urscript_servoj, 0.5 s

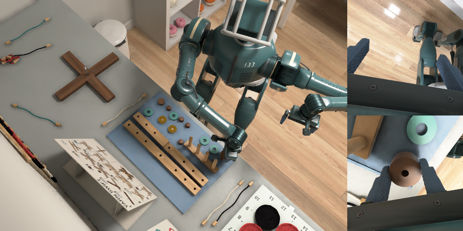R joints 97 -12 -107 72 -80 79 -29, 422 121 846, 4 -8 -100, -94 -35 -1, 46. L joints 125 91 -90 135 -63 114 -130, 248 343 1030, -1 0 -100, 0 -100 0, 110. Torso joints 323. Base. Camera 1051 101 2370, -42 -17 -89, -42 91 3
servoj([1.6967, -0.2076, -1.8755, 1.2494, -1.3922, 1.3706, -0.5099]) # right
rq_move(149) # right
servoj([2.1882, 1.5835, -1.5785, 2.3588, -1.1046, 1.9957, -2.2623]) # left
rq_move(0) # left
set_torso([0.323])
set_base([0.000, 0.000, 0.0000])

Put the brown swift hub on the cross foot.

servoj([1.8453, 0.0016, -1.7932, 1.6200, -1.3374, 1.4210, -0.3641]) # right
rq_move(170) # right
set_base([0.000, 0.000, -0.0001])
